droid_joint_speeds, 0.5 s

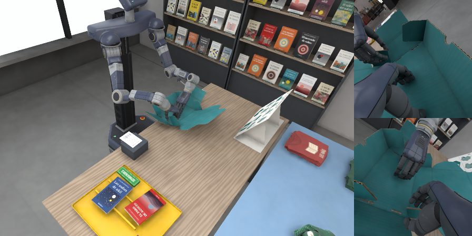R joints 26 48 -37 66 62 -90 -63, 558 -150 63, 0 0 -100, 23 97 0, 33, tips 14 23 124, 21 71 125, 4 71 125, -13 71 122, -27 73 109. L joints 1 37 -19 70 46 -89 -66, 509 15 17, 1 0 -100, -5 100 0, 69, tips 15 -4 125, 21 -88 126, 4 -90 125, -12 -92 122, -28 -93 108. Torso joints 563. Base. Camera 1273 -1070 1088, -44 61 -66, 77 63 7

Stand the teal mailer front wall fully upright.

[0.00, 0.00, 0.00, 0.00, 0.00, 0.00, 0.00, 0.84, 0.000, 0.011, 0.000, 0.000, -0.016, 0.000, 0.000, -0.016, 0.000, 0.000, -0.018, 0.000, 0.000, -0.016, 0.000, 0.00, 0.00, 0.00, 0.00, 0.00, 0.00, 0.00, 0.26, 0.000, 0.000, 0.000, 0.000, 0.000, 0.000, 0.000, 0.000, 0.000, 0.000, 0.000, 0.000, 0.000, 0.000, 0.000, 0.000, 0.000, 0.000, 0.000]
